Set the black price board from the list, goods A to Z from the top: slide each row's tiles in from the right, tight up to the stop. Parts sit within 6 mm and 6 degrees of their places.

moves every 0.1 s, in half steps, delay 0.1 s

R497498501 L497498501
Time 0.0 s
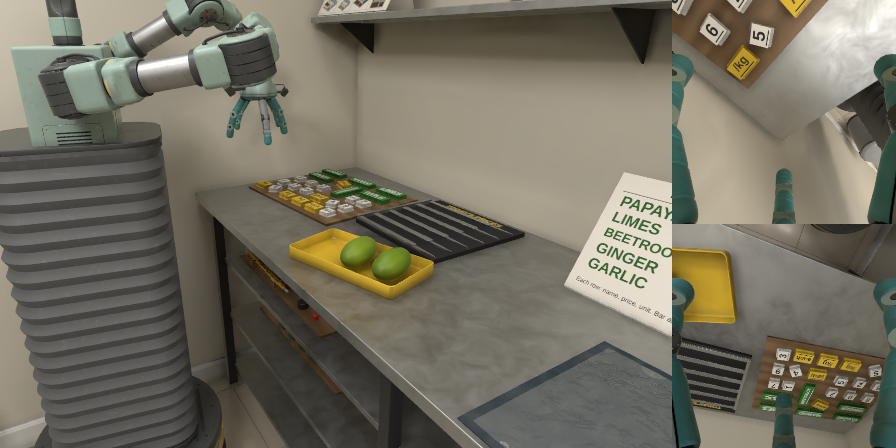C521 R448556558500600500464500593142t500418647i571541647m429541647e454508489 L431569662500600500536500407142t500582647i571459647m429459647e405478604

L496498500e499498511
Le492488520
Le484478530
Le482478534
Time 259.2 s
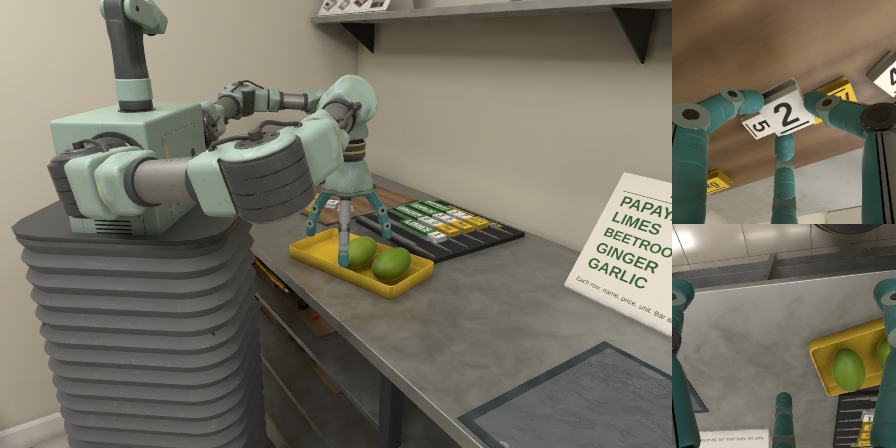C521 R502585451500600500508500600142t500418647i571541647m429541647e478537386 L489609656500600500564500423038t500527646i524487646m477487646e424552631

L557490456
L534492470
Lt500492497m511504496
hold
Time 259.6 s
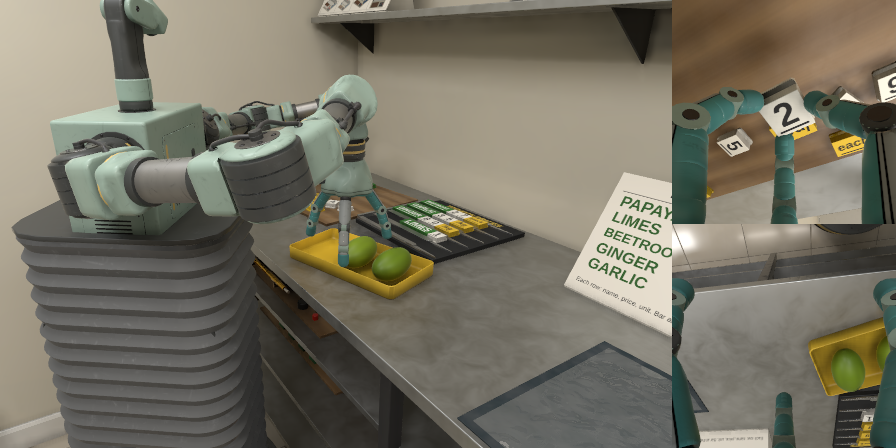C521 R502585451500600500508500600142t500418647i571541647m429541647e477537386 L498608649500600500565500424038t500527646i524487646m477487646e431560629

hold
hold
hold
hold
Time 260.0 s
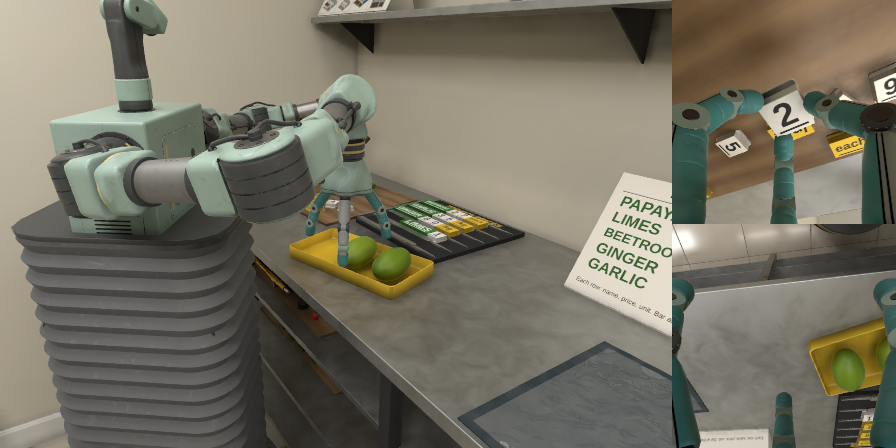C521 R502584451500600500508500600142t500418647i571541647m429541647e477537386 L498608649500600500565500424038t500526646i524487646m477486646e431560629

hold
L495498497
hold
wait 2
B501500497
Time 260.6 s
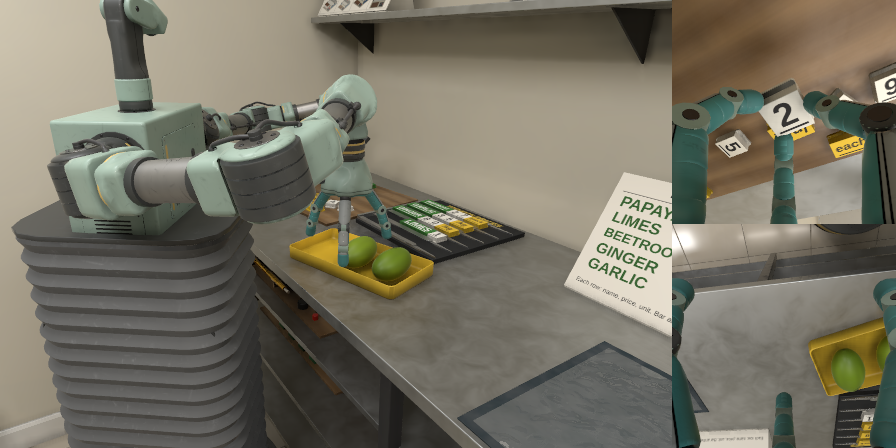C521 R502584451500600500508500600142t500418647i571541647m429541647e477537386 L498608649500600500565500424038t500526646i524487646m477486646e431560629

B503500485
B507500467
Li489504496m510506496 B512499449
B515499438
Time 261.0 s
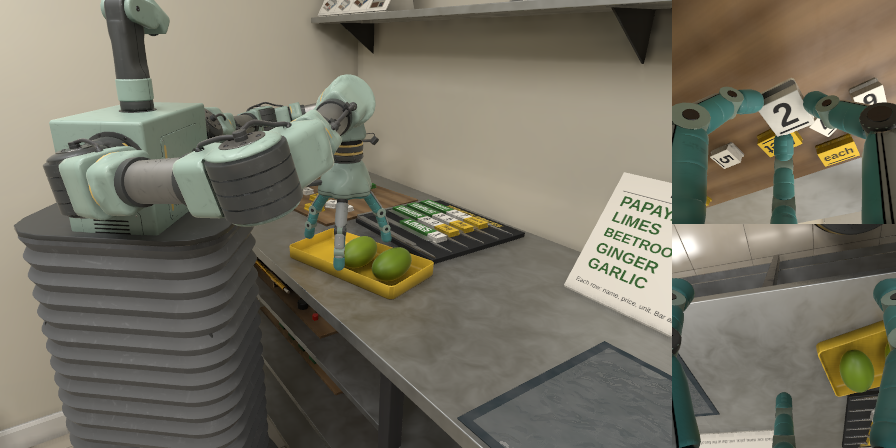C521 R501584446500600500514500599142t500418647i571541647m429541647e475537383 L508608643501600500561499420038t500526646i524487646m477486646e437560628

B516499434
B514499439
B511499451
B506499470
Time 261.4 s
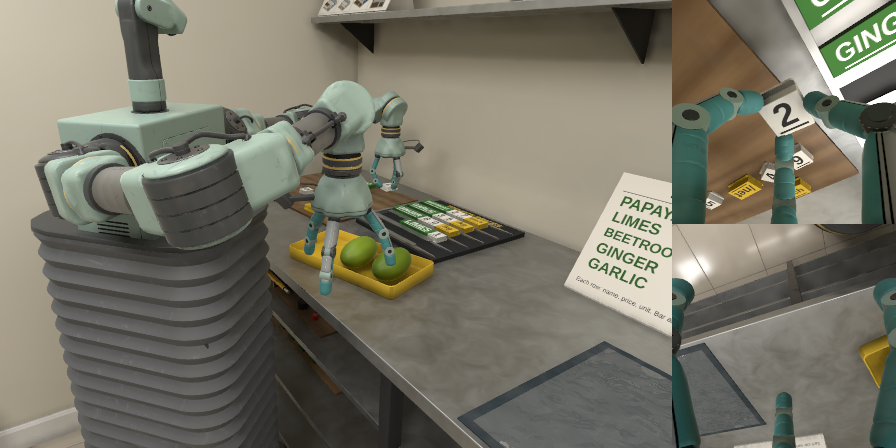C521 R499585425500600500532500595142t500418647i571541647m429541647e458537367 L542608617500600500545500411038t500526646i524486646m476487646e472560615

hold
hold
Lm511504496
hold
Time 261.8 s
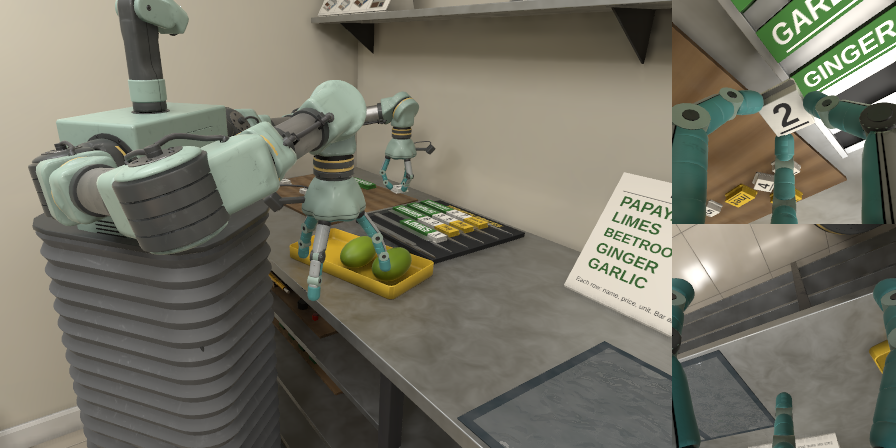C521 R496584423500600500534500594142t500418647i571541647m429541647e456537366 L544608615500600500543500410038t500526646i524486646m476487646e475560613

hold
hold
hold
hold
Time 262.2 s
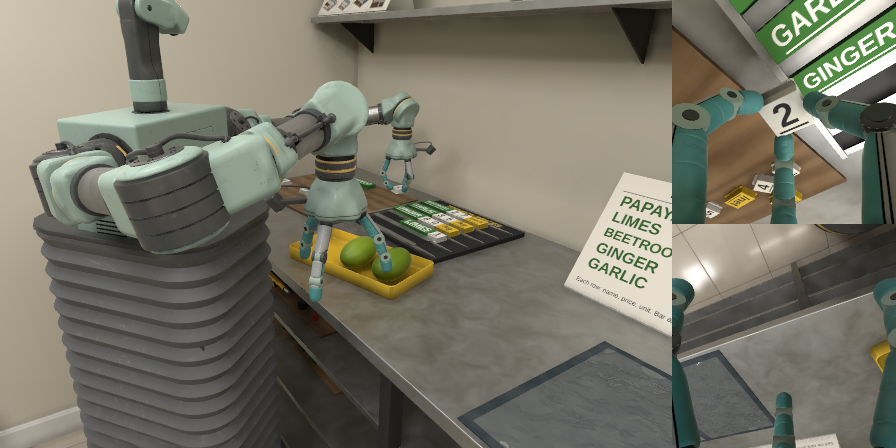C521 R497585423500600500534500594142t500418647i571541647m429541647e456537366 L545608614500600500543500410038t500526646i524486646m477486646e475560613

hold
hold
hold
hold
L508498466
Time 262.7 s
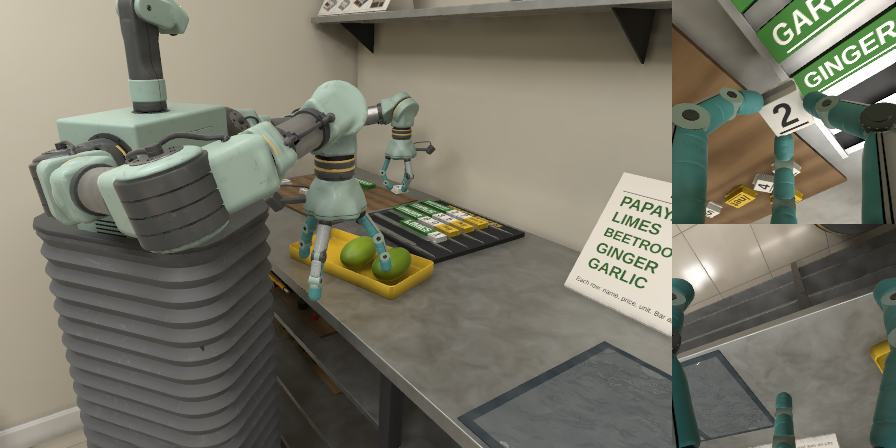C521 R497584423500600500534500594142t500418647i571541647m429541647e457537366 L545608615500600500543500410038t500526646i524486646m477486646e475560613

L520498431500498500500e534518478
L537500384e555520464
L547502360500496500500e564516454
L555502342500496500500e577508442
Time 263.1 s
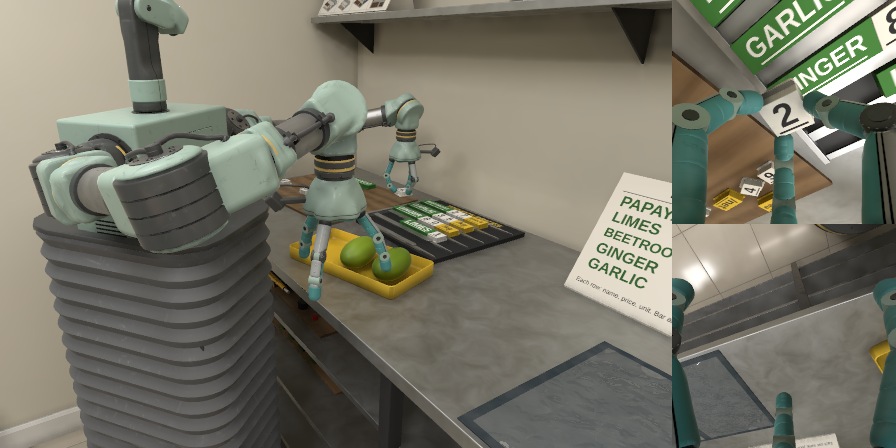C521 R497584423500600500534500594142t500418647i571541647m429541647e457537366 L549608602500600500544500410038t500526646i524486646m477486646e482563608

L555502339e583506432
L555500339499496498500e586498425
L555502342499494498500e586498416
L555504342499494498500e587494406
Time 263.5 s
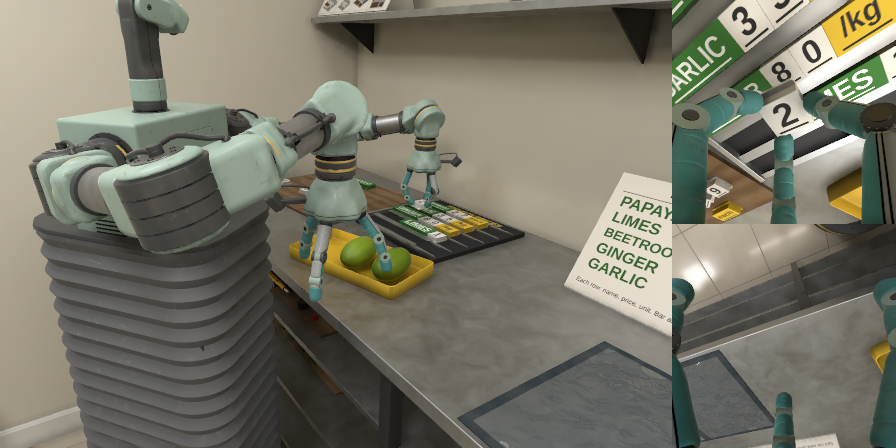C521 R497585423500600500534500594142t500418647i571541647m429541647e457537366 L560609574500600500546500411038t500526646i524486646m477486646e496563597

L556504341500494500500e584492394
L556504341500492500500
L552506346500490500500e574494377
L544510371499490498500e559500390
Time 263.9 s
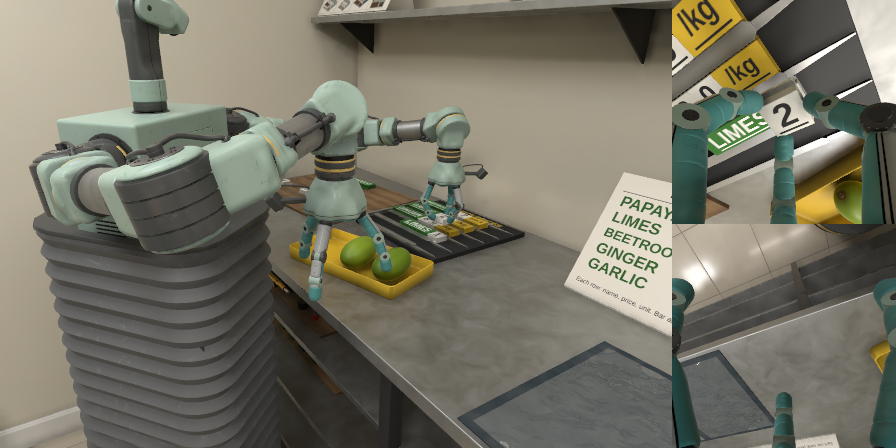C521 R497584423500600500534500594142t500418647i571541647m429541647e457537366 L570610547499600500550500413038t500526646i524486646m477486646e510561577

L531510406499490498500e541500414
L515506450
L503500477
hold
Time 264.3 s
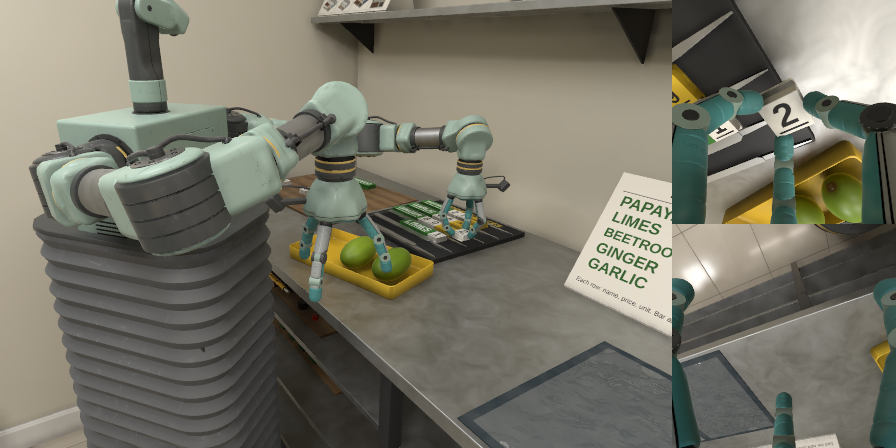C521 R497585423500600500534500594142t500418647i571541647m429541647e457537366 L576613531499600500555500416038t500526646i524486646m477486646e515561567

hold
hold
hold
hold
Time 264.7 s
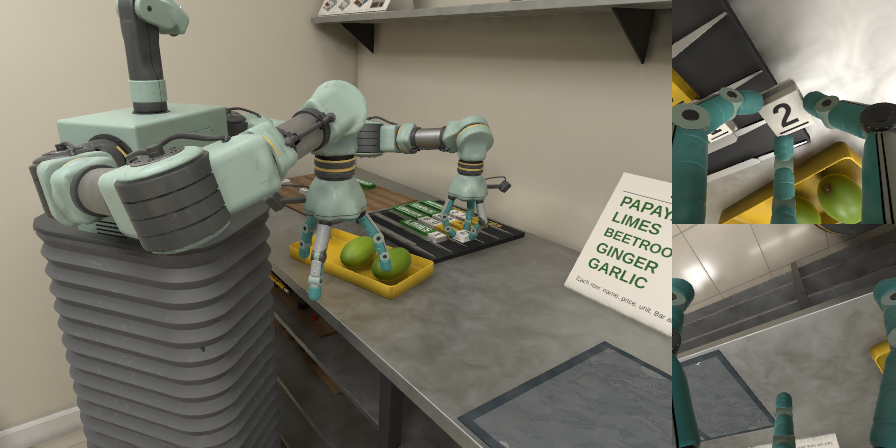C521 R497584423500600500534500594142t500418647i571541647m429541647e457537366 L576613531500600500555500416038t500526646i524486646m477486646e515561567

hold
L498496501
hold
hold
hold
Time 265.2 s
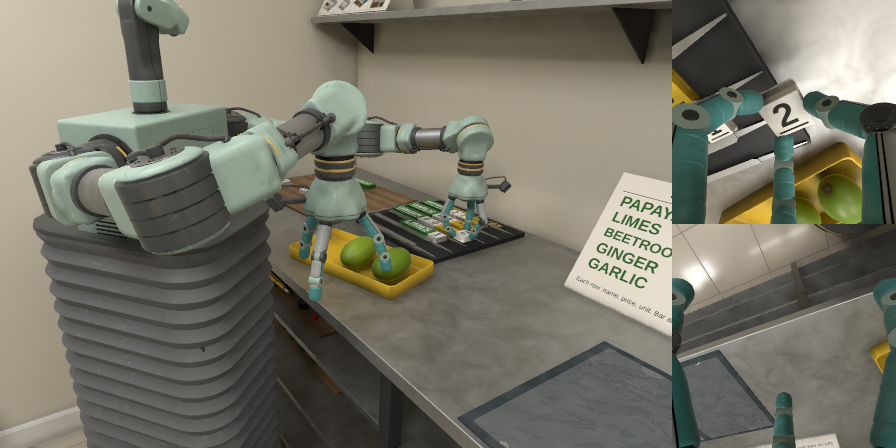C521 R497585423500600500534500594142t500418647i571541647m429541647e457537366 L576613531500600500555500416038t500526646i524486646m477486646e515561567

L496516500502500499500
L493534504
L491546505
L491542508
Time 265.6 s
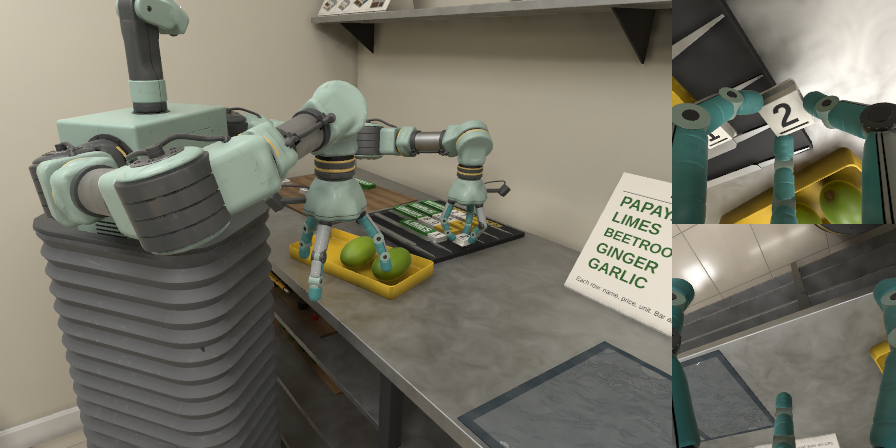C521 R497585423500600500534500594142t500418647i571541647m429541647e457537366 L575617531500600500555500416038t500526646i524486646m477486646e514564568

L491530508t500493498i489505496m512504496
L488520511
L485506518
L480502525
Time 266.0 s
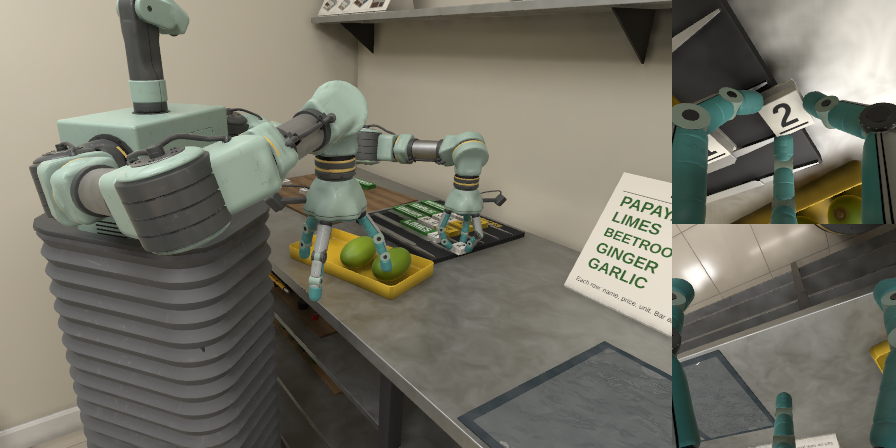C521 R497585423500600500534500594142t500418647i571541647m429541647e457537366 L574622533500600500555500416038t500526646i524486646m477486646e513567570

L478498531
L477498529
L483498519
hold
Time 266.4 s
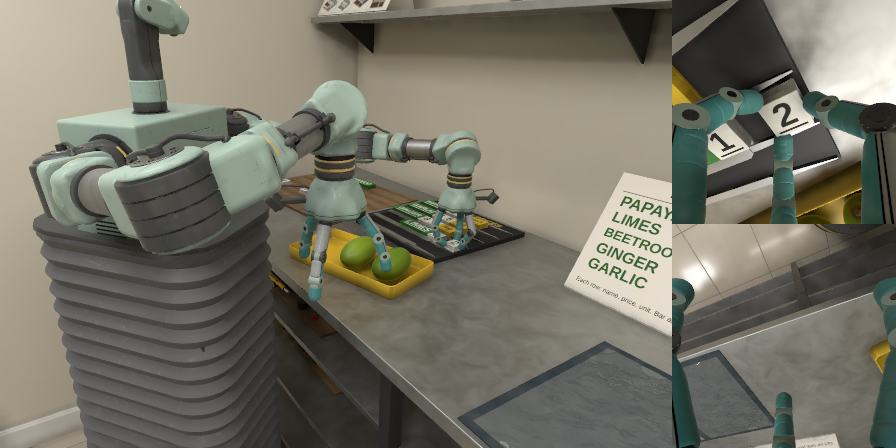C521 R497584423500600500534500594142t500418647i571541647m429541647e457537366 L571622538500600500555500416038t500526646i524486646m477486646e510567576

hold
hold
L498498501t500495498i491504497m508503497
L498496501504500502500t500498499i497501499m503501499
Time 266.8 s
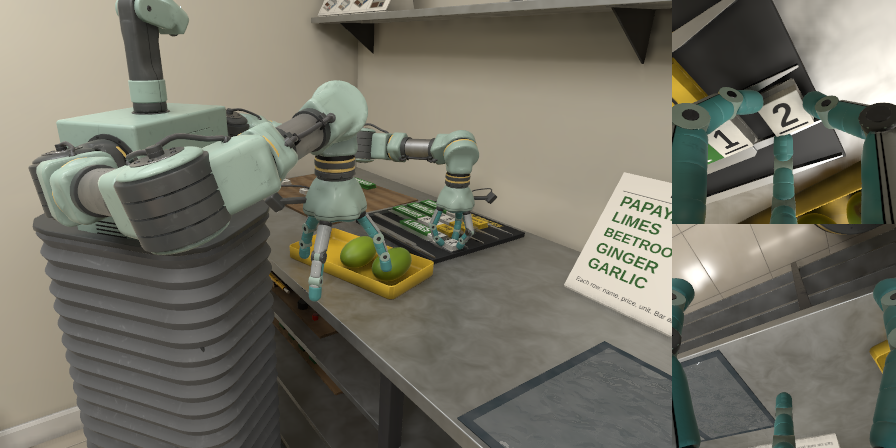C521 R497585423500600500534500594142t500418647i571541647m429541647e457537366 L571622539500600500555500416038t500526646i524486646m477486646e510567576

L499494498512500509500t500501500i501500500m499500500
L500492496522500515500t500502500i502499500m498499500
L500488493532502519500t500503500i503498500m498498500
L497486502535502521500t500504500i503498500m497498500e539454415
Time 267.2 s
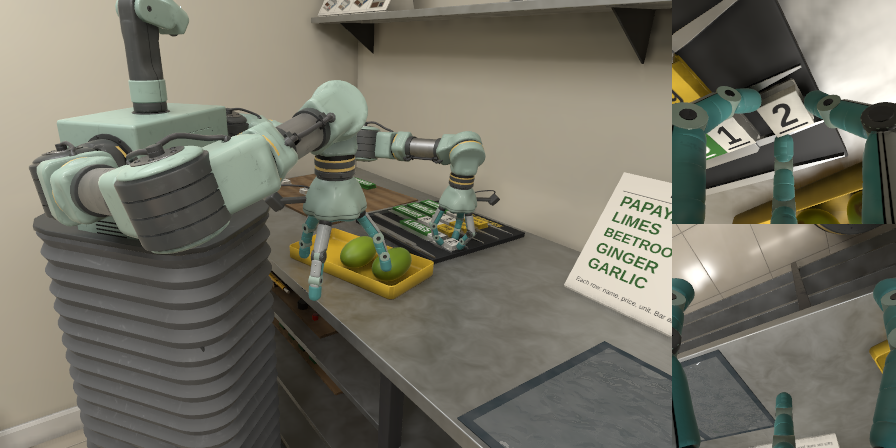C521 R497584423500600500534500594142t500418647i571541647m429541647e457537366 L571622539494599508554510417042t500528646i526485646m475485646e513565572

L483486523531500517500t500506500i504497500m496498500e523458452
L467488551521500513500i503499500m496498500e500466504
L453492571i502499500
L451494575505500504500t500502500
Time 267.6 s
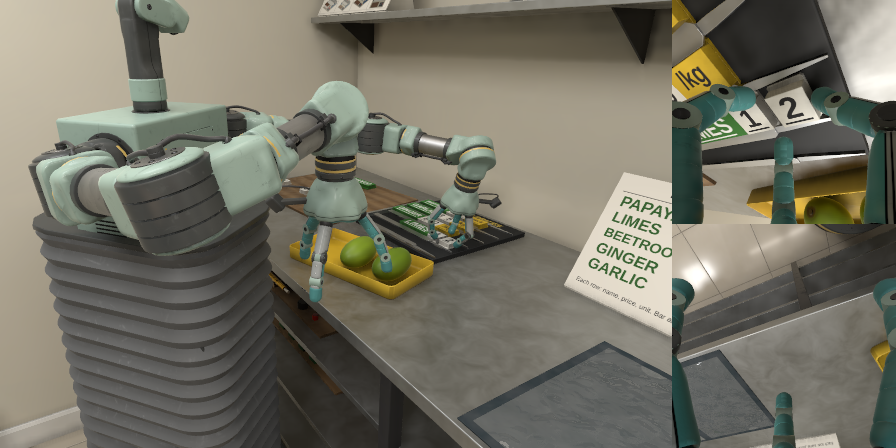C521 R497585422500600500534500594142t500418647i571541647m429541647e457537366 L567620546484595526552530420053t500534646i530483646m471483646e515557568

L461494557
L476496535
L491494508
L500486496499498498500
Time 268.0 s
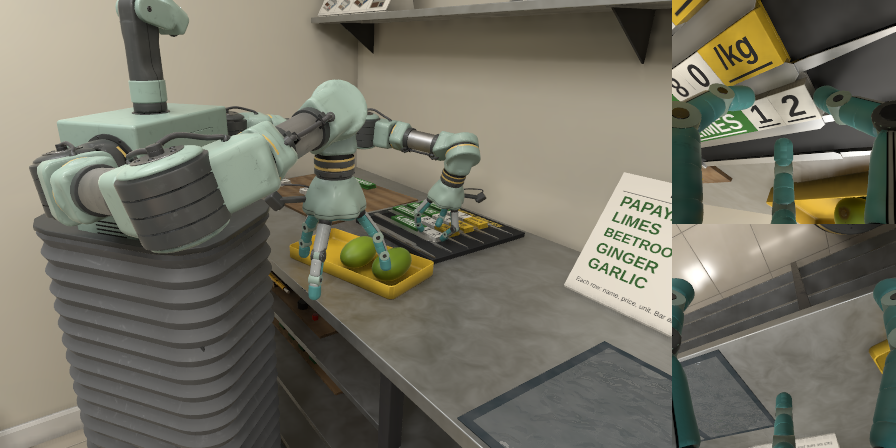C521 R497584423500600500534500594142t500418647i571541647m429541647e457537366 L562620554483595526552531420054t500535646i530483646m470482646e512557576

L495466499492492491500
L482446517486480483500
L454432552482452476500
L428432583481424472500
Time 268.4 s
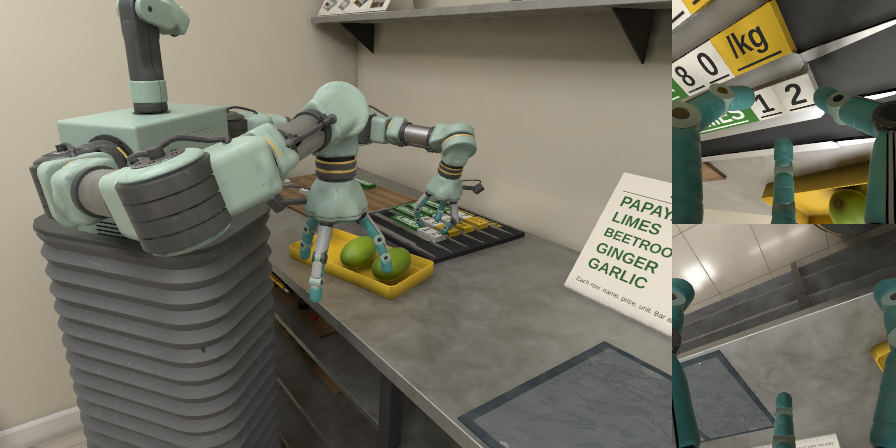C521 R497585423500600500534500594142t500418647i571541647m429541647e457537366 L560613556489598518562521425054t500535646i530483646m470482646e507554584

L407444604487402473500
L400458611490394478500
L399472609494390485500
L399480609496388489500
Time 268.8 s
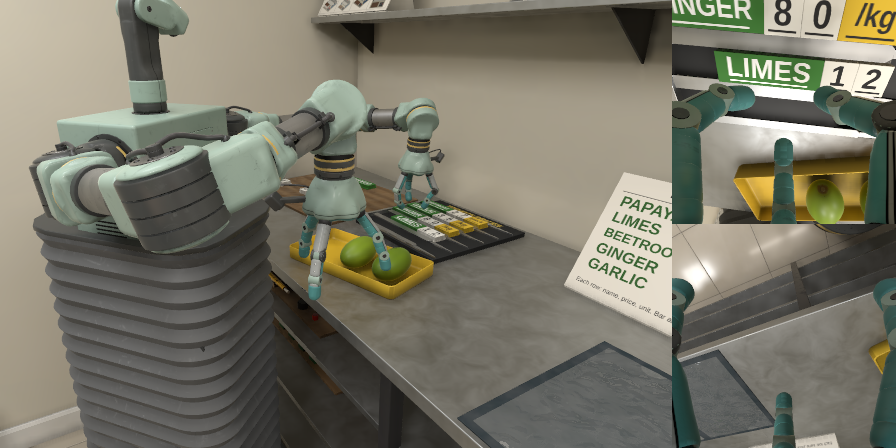C521 R497584423500600500534500594142t500418647i571541647m429541647e457537366 L544605575496600506597505474054t500535646i530483646m470482646e485554607

L399486609498388492500
L397490610498388492500
L397494610497388495500
L397498610497388495500
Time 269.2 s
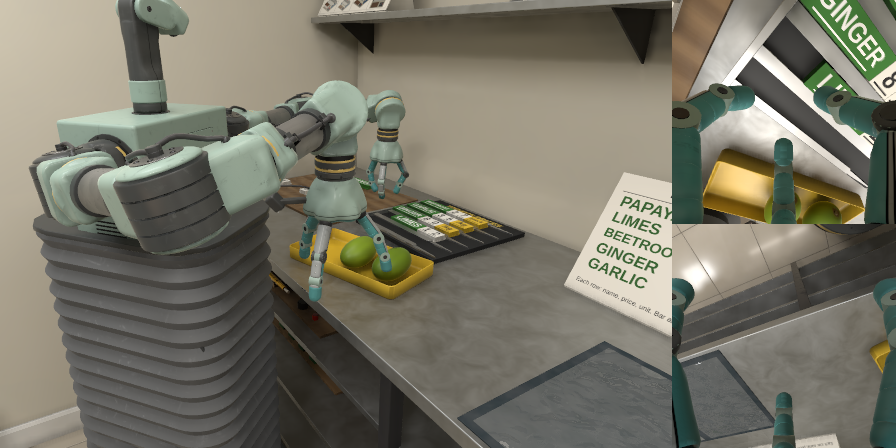C521 R497585423500600500534500594142t500418647i571541647m429541647e457538366 L526604594499600503591500541054t500535646i530483646m470482646e462550619

L397502610498388497500
L397504610499388498500
L397506610499388498500
L396508608499388498500
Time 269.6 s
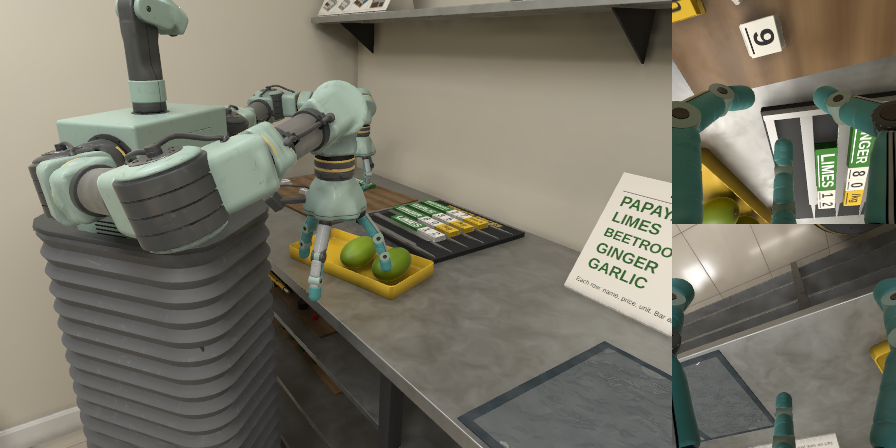C521 R497584423500600500534500594142t500418647i571541647m429541647e457538366 L509605613499600501545500589054t500535646i530483646m470482646e439546624

L394510609499388498500
L396512608500388500500e402514498
L396516608500388500500
L398522604500392500500
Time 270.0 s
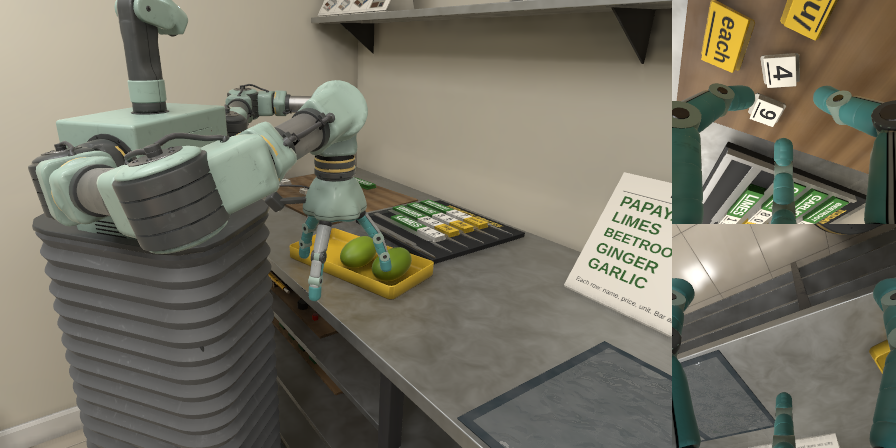C521 R497584423500600500534500594142t500418647i571541647m429541647e457537366 L491607633500600500478500598054t500535646i530483646m470482646e420548624

L412526587500410500500
L433526564500432500500
L462516534500462500500
hold
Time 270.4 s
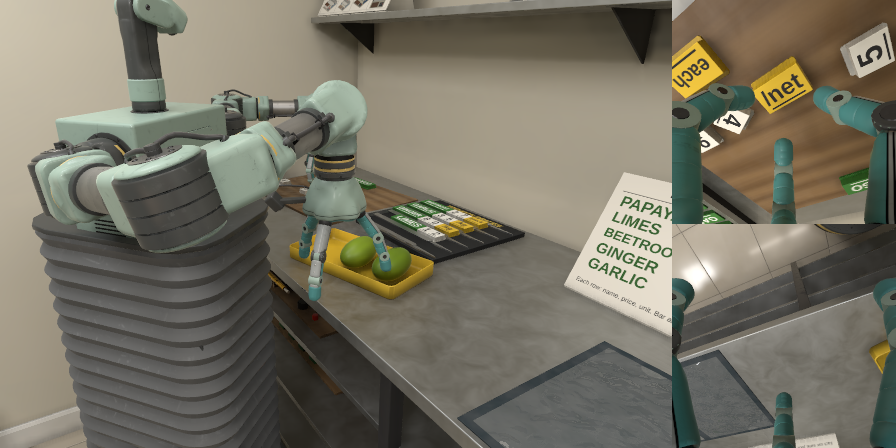C521 R497584423500600500534500594142t500418647i571541647m429541647e457537366 L478612646500600499437501577054t500535646i530483646m470482646e411551623

hold
hold
hold
L498518497
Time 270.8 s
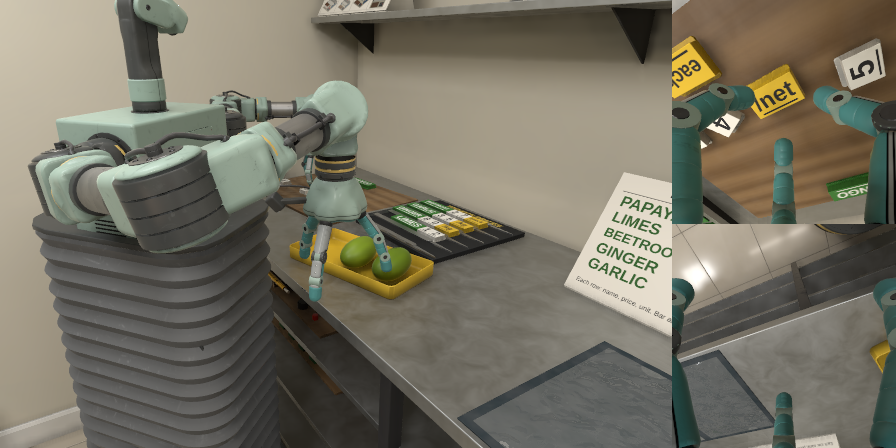C521 R497585423500600500534500594142t500418647i571541647m429541647e457537366 L478612646500600499436500576054t500535646i530483646m470482646e411551623

L500540496503500501500
Re501498502 L500556496e505536501
L500554496
L500542496
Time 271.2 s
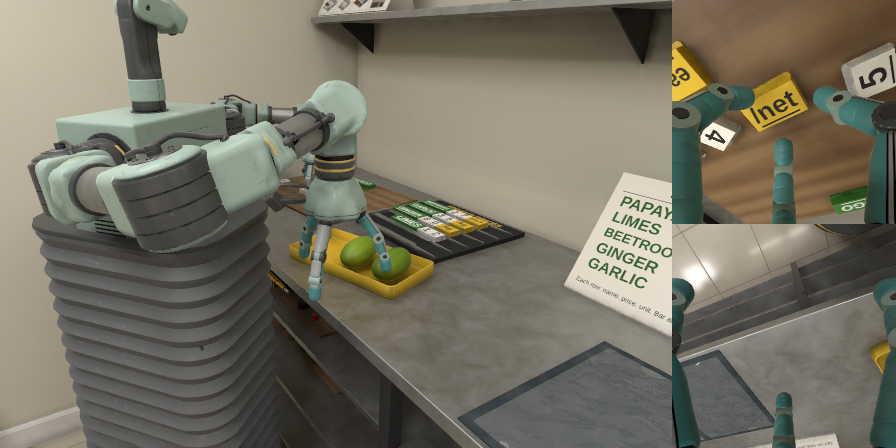C521 R497585423500600500534500594142t500418647i571541647m429541647e457537366 L478621645499600500436499576054t500535646i530483646m470482646e411556623

L498528497
L499514498
L497504499
L497498499
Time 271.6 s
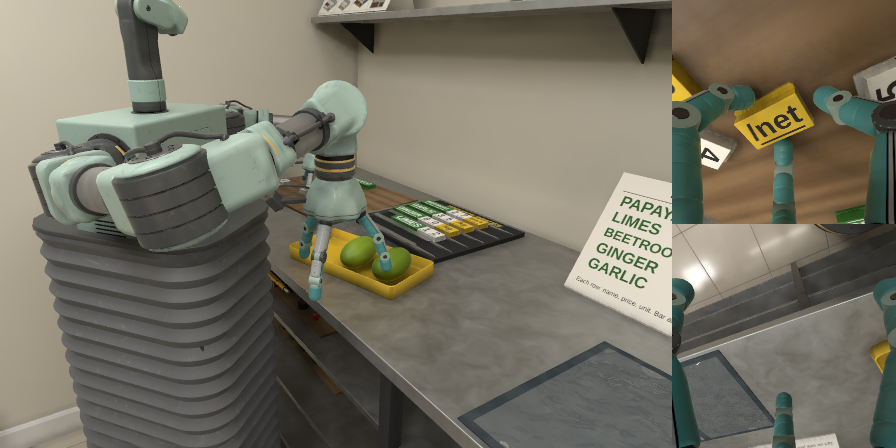C521 R497584423500600500534500594142t500418647i571541647m429541647e457537366 L478625645499600501435499576054t500535646i530483646m470482646e412558623

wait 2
Lt500493500i493504500m507504500
Lt500489500i490506500m510506500
Lt500489500
Lt500499500i497502499m503502499
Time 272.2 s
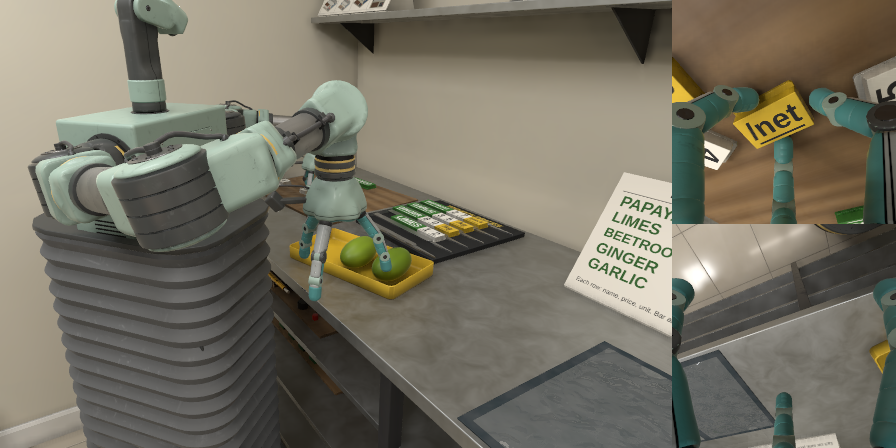C521 R497585423500600500534500594142t500418647i571541647m429541647e457537366 L478625645500600501436499576040t500527646i525486647m476486647e411557623

Lt500498498i494503497m506504497
Lt500495497i490505495m510506495
L497488499m510505496
L497474499i491504497
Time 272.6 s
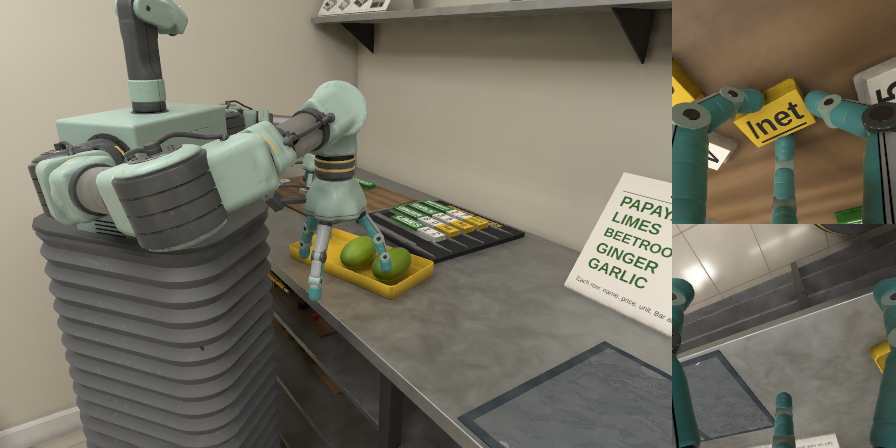C521 R497585423500600500534500594142t500418647i571541647m429541647e457537366 L478625645500600501436499576038t500527646i524487646m476487646e411558623

L507450492500506500500m509503496
L520428479500518500500
L547416453499538498500e534460506
L571418422499564498500e558462508
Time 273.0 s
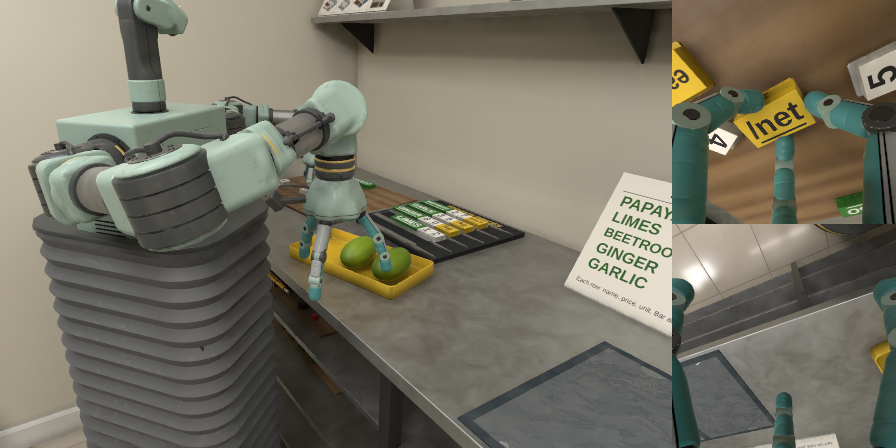C521 R497584423500600500534500594142t500418647i571541647m429541647e457537366 L480616643500600501440499580038t500527645i524487646m476487646e413551623

L593434396498584501500e577466509
L602450381498594501500e595474508
L607464376498598501500e609482504
L606476375499600498500e619494499
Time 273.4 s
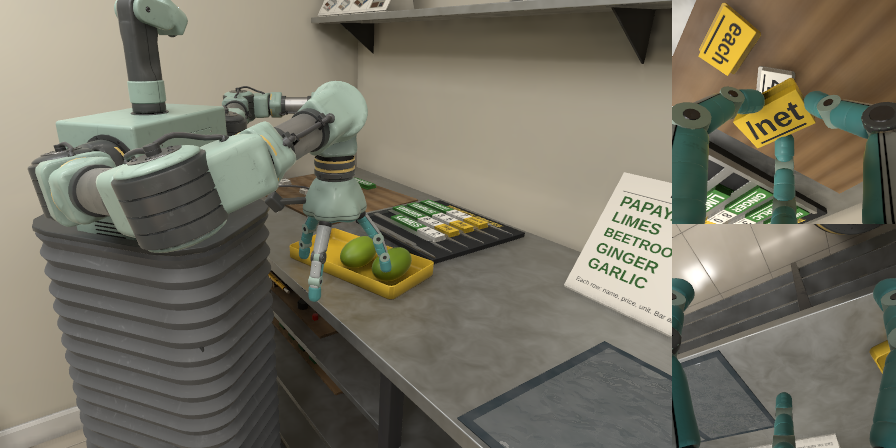C521 R497584423500600500534500594142t500418647i571541647m429541647e457537366 L496605626500600500485500599038t500527645i524487646m476487645e428547625

L606482372500600500500e625504493
L606488372500600500500
L605492370500600500500
L606496372499600498500
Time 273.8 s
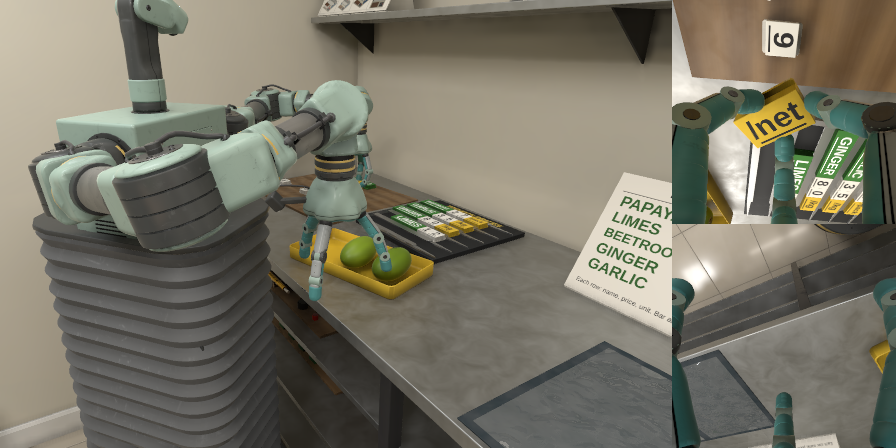C521 R497584423500600500534500594142t500418647i571541647m429541647e457537366 L515603604499600500545500589038t500527645i524487646m476487645e451547622

L604498371499600498500
L605500373499600498500
L604502371500600500500
L604506371500602500500
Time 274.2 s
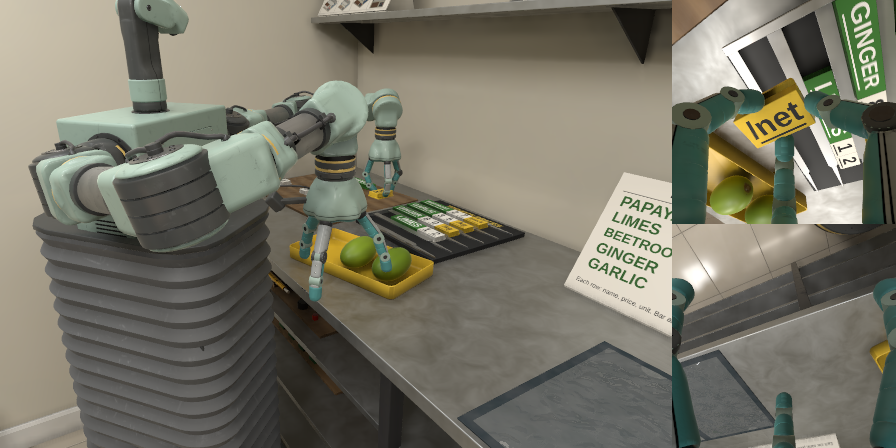C521 R497585423500600500534500594142t500418647i571541647m429541647e457537366 L534603581500600500588500547038t500527645i524487646m476487645e476553613

L603508370500602500500e633516403
L604510371499602498500
L604510371499600498500
L604512371499600498500
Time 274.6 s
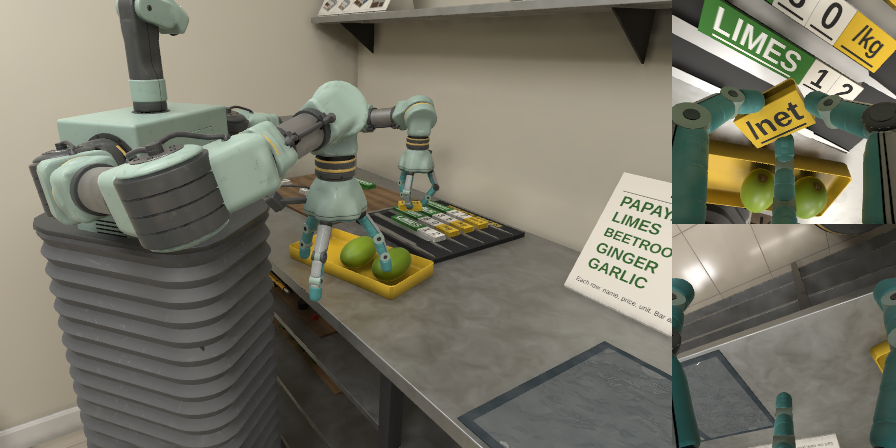C521 R497585423500600500534500594142t500418647i571541647m429541647e456537366 L553605559499600500599501487038t500527645i524487646m476487645e498555595

L601516371499600498500
L601520371499600498500
L587526383501590497500
L567526404501572497500
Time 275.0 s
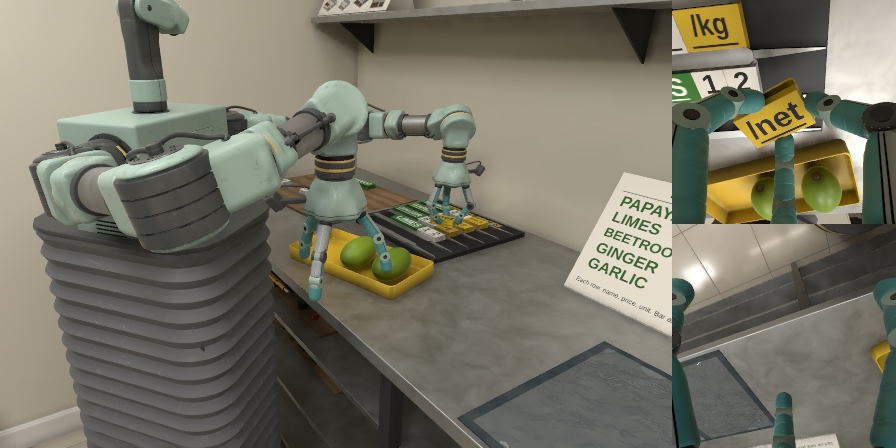C521 R497585423500600500534500594142t500418647i571541647m429541647e457537366 L570608539498600500579501439038t500527645i524487646m476487645e511555577

L540522438501548497500
L517510469
L504502491
hold
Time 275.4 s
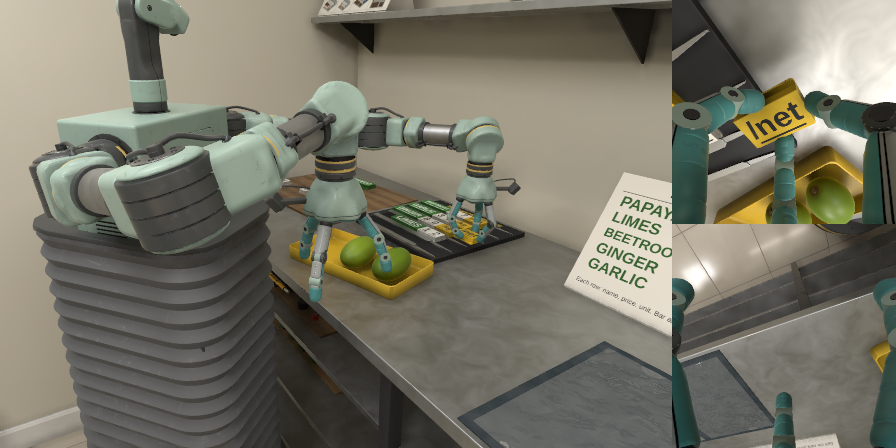C521 R497585423500600500534500594142t500418647i571541647m429541647e457537366 L579612526499600501553501415038t500527645i524487646m476487645e518555560

L497498499499500498500
hold
Lt500494498m509503498
L494506501
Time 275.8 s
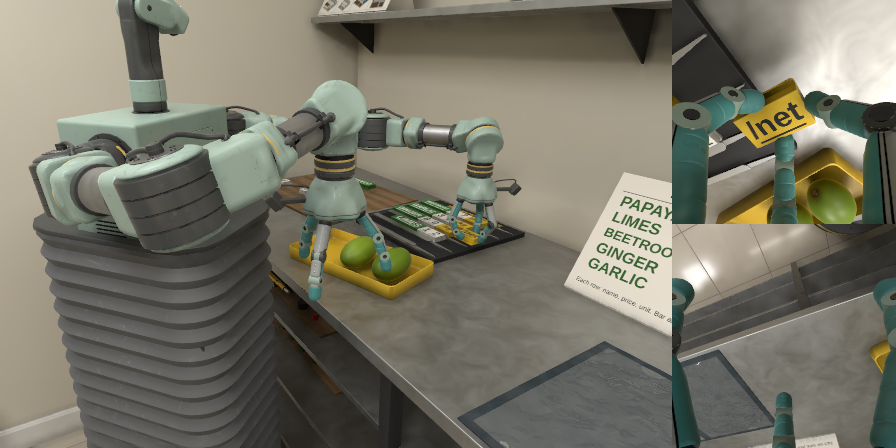C521 R497584423500600500534500594142t500418647i571541647m429541647e457537366 L580613526500600500552500415038t500527645i524487646m476487645e518555560

L491526505
L489542509497502499500
L490546510
L490536510
